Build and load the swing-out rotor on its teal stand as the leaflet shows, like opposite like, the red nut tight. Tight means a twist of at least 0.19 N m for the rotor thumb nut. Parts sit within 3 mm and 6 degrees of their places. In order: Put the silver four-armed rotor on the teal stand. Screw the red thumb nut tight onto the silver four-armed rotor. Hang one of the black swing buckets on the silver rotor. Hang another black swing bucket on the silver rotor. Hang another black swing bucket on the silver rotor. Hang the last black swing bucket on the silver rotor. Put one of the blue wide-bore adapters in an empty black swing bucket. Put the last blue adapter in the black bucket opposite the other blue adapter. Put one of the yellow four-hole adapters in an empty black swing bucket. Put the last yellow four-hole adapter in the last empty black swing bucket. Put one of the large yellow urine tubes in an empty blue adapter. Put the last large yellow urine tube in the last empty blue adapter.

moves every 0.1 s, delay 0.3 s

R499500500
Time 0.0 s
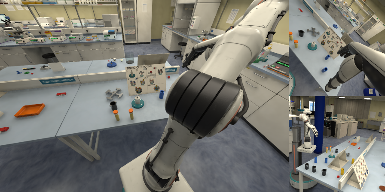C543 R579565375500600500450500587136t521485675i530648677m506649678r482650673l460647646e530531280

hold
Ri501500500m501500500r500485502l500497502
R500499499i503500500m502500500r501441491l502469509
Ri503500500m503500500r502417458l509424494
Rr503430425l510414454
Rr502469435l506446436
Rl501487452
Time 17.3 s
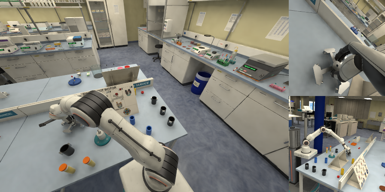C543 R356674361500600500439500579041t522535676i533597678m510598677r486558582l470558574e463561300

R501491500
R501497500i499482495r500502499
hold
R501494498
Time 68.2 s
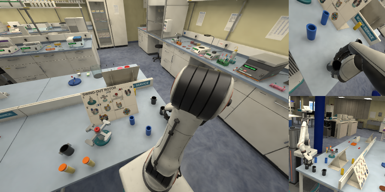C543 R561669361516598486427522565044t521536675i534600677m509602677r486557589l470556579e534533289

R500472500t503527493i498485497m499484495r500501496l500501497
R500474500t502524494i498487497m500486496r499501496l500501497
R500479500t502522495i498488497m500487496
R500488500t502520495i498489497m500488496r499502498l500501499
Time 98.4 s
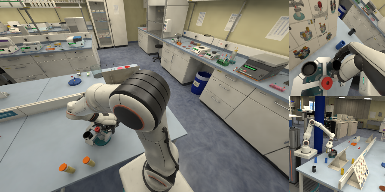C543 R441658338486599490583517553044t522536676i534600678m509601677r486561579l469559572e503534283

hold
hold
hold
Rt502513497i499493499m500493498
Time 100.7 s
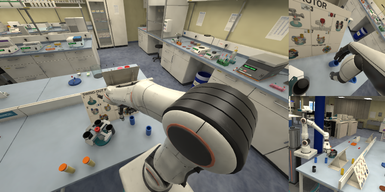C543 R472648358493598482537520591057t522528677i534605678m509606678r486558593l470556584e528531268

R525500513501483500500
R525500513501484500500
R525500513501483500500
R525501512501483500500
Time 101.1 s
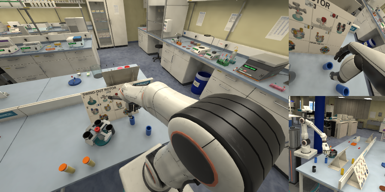C543 R483649364497598481512520597057t522528677i534605678m509606678r486557594l469556584e528531263

R525500511500484500500
R525500511500484500500
R525500512501483500500
R526500512501483499500
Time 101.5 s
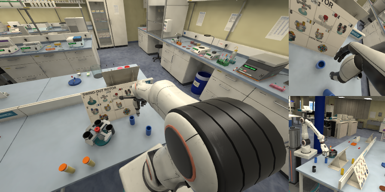C543 R493649369502598481486520597057t522528677i534605678m509606678r486557594l469556584e526531263

R526500511500483499500
R526500511500482500500
R527500512500482500500
R529500512500483499500
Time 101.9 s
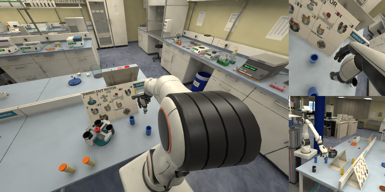C543 R505649374507598482462520590057t522528677i534605678m509606678r486557594l469556584e523531268

R529500511500483499500
R530500511500483500500
R532501513499483500500
R534502514499483499500
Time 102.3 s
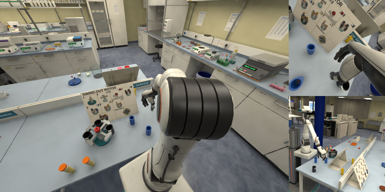C543 R517649379512598484439520577057t522528677i534605678m509606678r486557594l469556584e523531277

R536504515500483499500
R537507514500484499500
R534512513499486499500
R529515511499489499500
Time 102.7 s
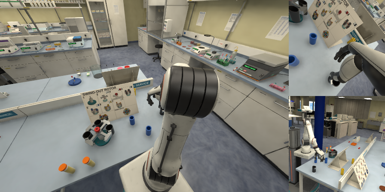C543 R531650385516598488421520558057t522528677i534605678m509606678r486557594l469556584e527532290

R519516507500494499500
R509514503
R503508501
R500502500
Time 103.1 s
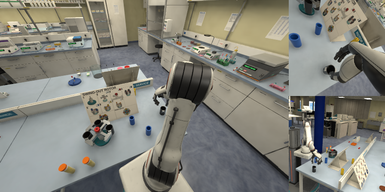C543 R546655391518598491411520540057t522528677i534605678m509606678r486557594l469556584e534537303

hold
hold
hold
hold
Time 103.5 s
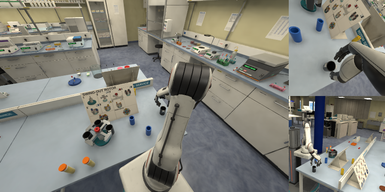C543 R548659392519598491410521539057t522528677i534605678m509606678r486557594l469556584e536538306

hold
hold
R499499498
hold
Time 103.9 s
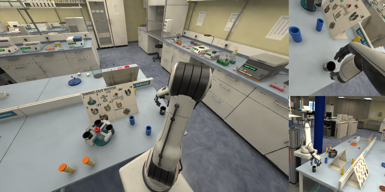C543 R548659392519598492410521539057t522528677i534605678m509606678r486557594l469556584e536538306

hold
R499500499
hold
hold
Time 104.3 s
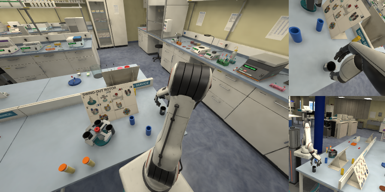C543 R548659392519598492410521539057t522528677i534605678m509606678r486557594l469556584e535538306

hold
hold
hold
hold
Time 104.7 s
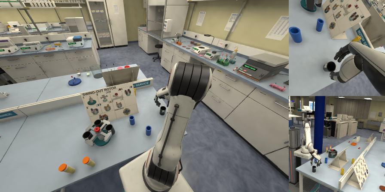C543 R548659392519598492410521539057t522528677i534605678m509606678r486557594l469556584e535538306

hold
hold
hold
hold
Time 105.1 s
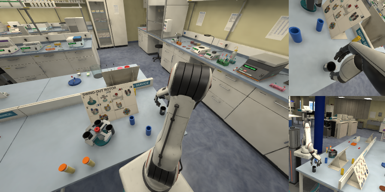C543 R548659392519598492410521539057t522528677i534605678m509606678r486557594l469556584e535538306

hold
hold
hold
R501506495t500497500i500502500m500502500
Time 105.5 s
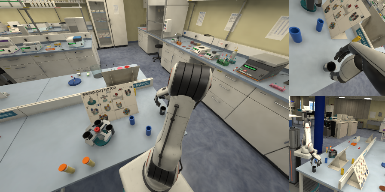C543 R548659392519598492410521539057t522528677i534605678m509606678r486557594l469556584e535538306

R501514492500500499500t500494500i500506500m500506500
R501520493
R500521497
R500518499
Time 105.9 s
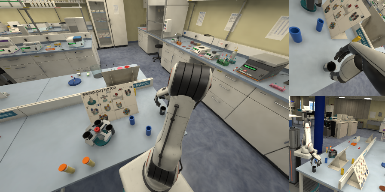C543 R548660391519598491410521539058t522527677i534606678m509606678r486557594l469556584e536538306

R500512499
R499505499
hold
hold
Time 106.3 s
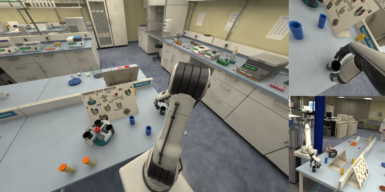C543 R548669390520598491410522539068t522522677i534611678m509612678r486557594l469556584e537540309

R500499499
Rt500505500i500497500m500497500
Rt500511500i500492500m500492500
Rt500513500i500488500m500488500
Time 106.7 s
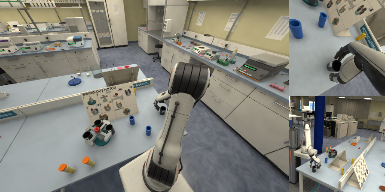C543 R548670390520598491410522539068t522522677i534611678m509612678r486557594l469556584e537540310

Rt500505500i500489500m500489500
Rt500499500i500495500m500495500
Rt500507498m500498499r500500499
Rt502524494i499493498m499493497r500500496l501500497
Rt503536489i498487496m499487495l501501496
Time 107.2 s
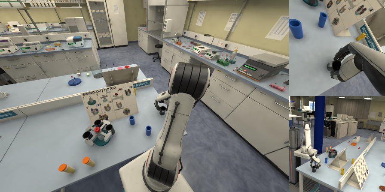C543 R548670390520598491410522539048t522532677i534601678m509602678r486557594l469556584e537540309

Rt503533491i498485496m499485495r500500496
R500496499i498483496m500484495r500500496l501501496
R500492499t502530492r500500496
R500485500t501529492i498484496r500501496l500501497
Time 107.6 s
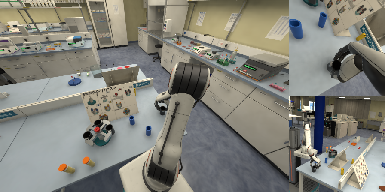C543 R548670390520598491410522539045t522535676i534600678m508601678r486557591l470556582e537540309

R500479500t501527493i498485497m500485495r499501496l500501497
R499473500t501526493m500486495r499501496l500501497
R500471499t501525494i498486497m500486496r499501496l500501497
R500473499t501524494i498487497m500487496r500501497l500501497
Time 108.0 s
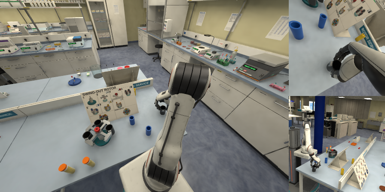C543 R548667390520598492410522539044t522536676i534600678m509601678r486557586l470557578e536539308

R500479499t501523494r500502497
R500488500i498488497m500488496
R500496500t501522495r499502499
hold
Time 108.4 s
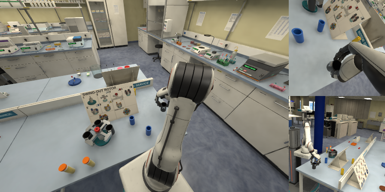C543 R548655390520598492410522539044t522535676i534600678m509601678r486559581l469559574e534537302

hold
R495489496500498500500
R490479492500495500500
R479475484500491500500
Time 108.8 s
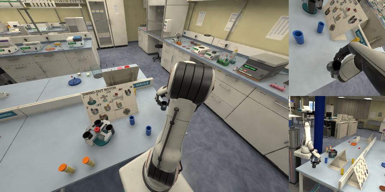C543 R548653390520598492410522539044t522535676i534600678m509601678r485560580l469559573e534536302

R469479477500487500500
R464484473500485500500
R462488471499483501500
R462492472499482501500
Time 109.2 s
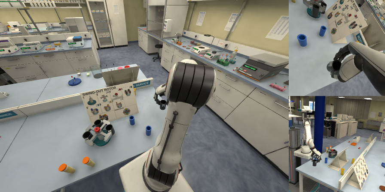C543 R544646386521598493408522532044t522535676i534600678m509601678r485561580l469559573e531534296

R464494473499482501500
R466496474498482502500
R467496475498483502500
R469497477499483501500
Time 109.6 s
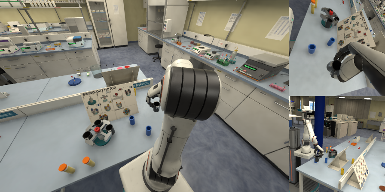C543 R528640375522598500403522508044t522535676i534600678m509601678r485561580l469559573e526532285

R470496477499482501500
R471496478499482502500
R471497478499483502500
R471497478498483501500
